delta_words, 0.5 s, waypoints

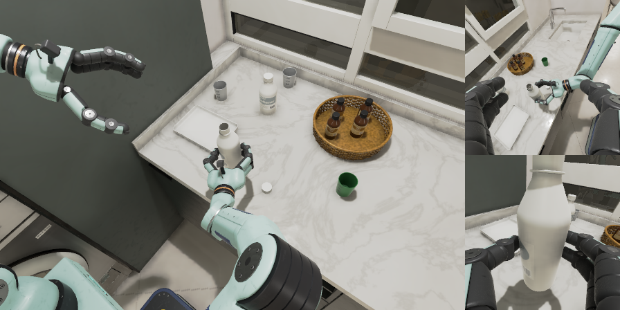R -81 772 550, 6 27 96, 100 -6 -5, 67, tips 0 -46 176, 15 43 178, -15 42 178. L -265 405 451, 81 58 4, -8 18 -98, 126, tips 0 76 177, 15 -73 178, -15 -73 178. Camera 934, -8 82 57, 100 10 0

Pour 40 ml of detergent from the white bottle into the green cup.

R right 122 up 25 near 27 tipnear 2 cw 4 tipright 10 close 15t500524495i500480496m500481496 L right 102 down 61 near 9 tipnear 2 cw 1 tipleft 5 close 23t500488500i500511500m500511500
